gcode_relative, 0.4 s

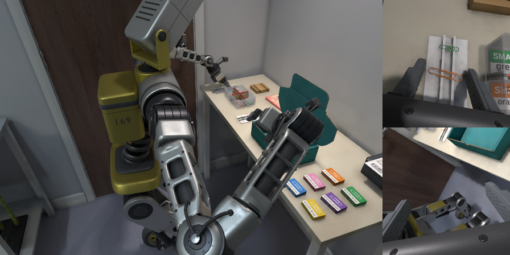R 317 -234 286, 14 78 -61, 69 -52 -51, 110. L 505 554 21, 61 -4 -79, -7 -100 0, 60. Base. Camera -12 -759 720, 17 80 -58, 97 -24 -4

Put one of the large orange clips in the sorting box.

T2 G91 G1 X0.2 Y0.0 Z2.9 A0.0 B0.0 C0.0 S45.2
